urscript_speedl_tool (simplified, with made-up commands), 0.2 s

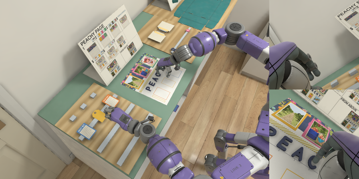R 173 917 751, 8 100 -5, -87 10 49, 28, tips 15 17 124, 15 77 126, 6 44 74, -10 40 66. L -117 844 438, -60 71 37, 60 71 -37, 20, tips 15 -30 125, 24 -65 125, 6 -65 125, -10 -40 66. Base. Camera 947, 0 82 57, 100 0 0

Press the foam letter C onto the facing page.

right: speedl(in_tool([-0.174, -0.034, -0.078, -0.05, -0.01, 0.02]), a=5)
right: rq_move(177)
right: set_thumb([0.000, 0.000, 0.000])
right: set_index([0.000, 0.000, 0.000])
right: set_middle([0.000, 0.000, 0.000])
right: set_ring([0.000, 0.000, 0.000])
left: speedl(in_tool([0.000, 0.000, 0.000, 0.00, 0.00, 0.00]), a=5)
left: rq_move(201)
left: set_thumb([0.000, 0.000, 0.000])
left: set_index([0.000, 0.000, 0.000])
left: set_middle([0.000, 0.000, 0.000])
left: set_ring([0.000, 0.000, 0.000])
set_base([0.000, 0.000, 0.00])
